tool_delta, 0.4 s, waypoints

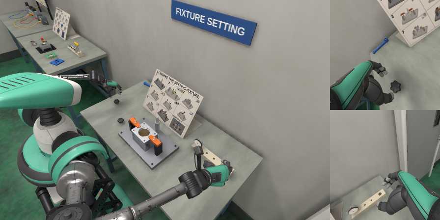R 202 676 413, 10 64 76, 99 -1 -12, 44, tips 15 17 124, 24 76 125, 7 77 125, -10 40 66, -21 39 59. L -366 876 1100, 1 100 0, -74 1 -67, 55, tips 15 -12 125, 23 -82 125, 6 -82 125, -10 -40 66, -21 -39 59. Base. Camera 963, 0 68 73, 100 0 0

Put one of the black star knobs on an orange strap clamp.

R500500500500500500501t500500500i500500500m500500500r500500500l500500500 L501501559499499500499t500500500i500500500m500499500r500500500l500500500 B500500500
